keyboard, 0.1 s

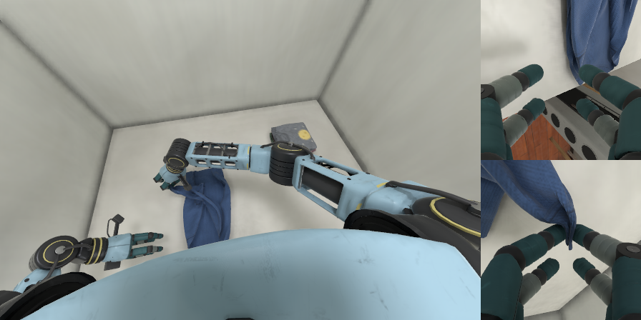R -280 592 243, -48 88 -3, -62 -36 -70, 0, tips 19 -1 131, 19 15 131, -19 20 131, -19 -9 131. L -279 589 22, 60 79 12, 77 -62 16, 30, tips 19 23 131, 19 -23 131, -19 -24 131, -19 24 131. Base. Camera 1480, 0 87 50, 100 0 0

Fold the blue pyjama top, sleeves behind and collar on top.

R> a3 s4 q1 j1 L> a3 r1 s4 x1
